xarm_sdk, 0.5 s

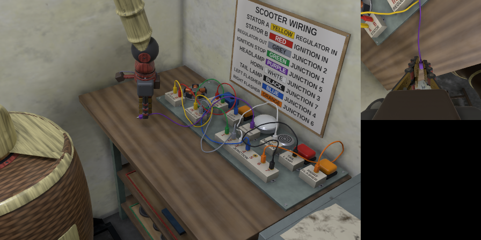R 154 -559 94, 23 -14 -96, -73 63 -26, 11. Base. Camera -707 133 806, 58 -59 -56, -71 -71 0
arm.set_servo_cartesian([153.7, -558.9, 94.1, -164.7, 2.4, -129.9])
arm.set_gripper_position(70)
base.move(0.0, 0.0, 0.0)

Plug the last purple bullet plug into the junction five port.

arm.set_servo_cartesian([64.5, -577.7, 131.6, -170.9, -18.1, -120.9])
arm.set_gripper_position(0)
